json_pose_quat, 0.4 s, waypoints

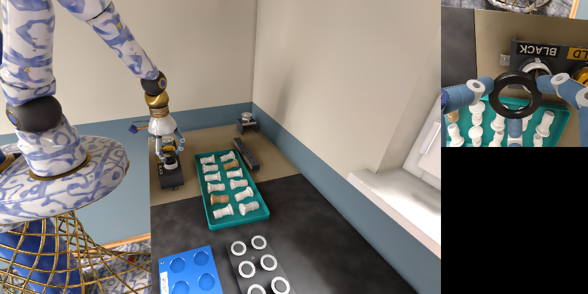R 362 70 928, 1 -1 -100, 29 96 -1, 50, tips 0 -32 145, 29 17 146, -28 17 145. Base. Camera 470 -600 1354, 10 84 -53, 99 -14 -3
{"arm": {"position": [0.362, 0.070, 0.928], "rotation": [0.004, 0.144, 0.990, -0.004], "gripper": 0.050, "thumb": [0.000, -0.032, 0.145], "index": [0.029, 0.017, 0.146], "middle": [-0.028, 0.017, 0.145]}, "base": [0.000, 0.000, 0.000]}

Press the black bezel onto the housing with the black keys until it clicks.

{"arm": {"position": [0.362, 0.108, 0.910], "rotation": [0.003, 0.144, 0.990, 0.000], "gripper": 0.035, "thumb": [0.000, 0.006, 0.124], "index": [-0.018, -0.010, 0.109], "middle": [0.018, -0.011, 0.109]}}
